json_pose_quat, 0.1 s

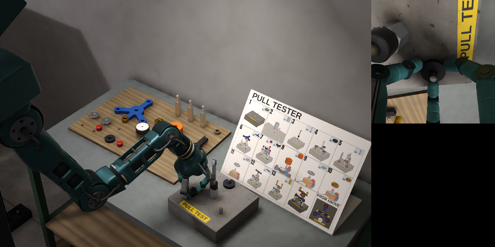R 505 -199 73, 2 2 -100, -63 77 0, 36, tips 0 -26 152, 22 13 151, -23 13 152. Base. Camera -562 -813 1271, 68 40 -61, 50 -87 -1
{"arm": {"position": [0.505, -0.199, 0.073], "rotation": [0.012, -0.335, 0.942, 0.004], "gripper": 0.036, "thumb": [0.000, -0.026, 0.152], "index": [0.022, 0.013, 0.151], "middle": [-0.023, 0.013, 0.152]}, "base": [0.000, 0.000, 0.000]}

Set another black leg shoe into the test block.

{"arm": {"position": [0.505, -0.199, 0.071], "rotation": [0.012, -0.336, 0.942, 0.005], "gripper": 0.047, "thumb": [0.000, -0.032, 0.152], "index": [0.028, 0.016, 0.152], "middle": [-0.029, 0.016, 0.152]}}
